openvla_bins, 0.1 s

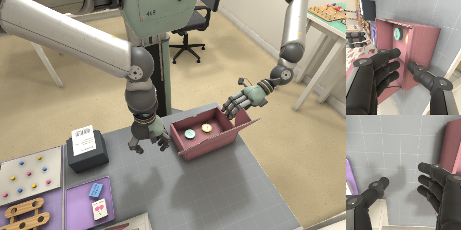R -74 103 656, 1 64 76, 90 -34 27, 50, tips 0 -34 145, 23 33 146, 0 33 147, -23 32 147. L 222 -4 779, -76 61 20, 49 36 79, 11, tips 0 16 145, 23 -14 147, 0 -13 147, -23 -13 147. Base. Camera 686, -2 -64 -77

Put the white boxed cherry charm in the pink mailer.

115 139 119 129 128 128 101 128 128 128 128 128 128 128 128 128 128 128 128 128 128 128 128 128 128 23 128 128 128 128 128 128 128 128 128 128 128 128 128 128 128
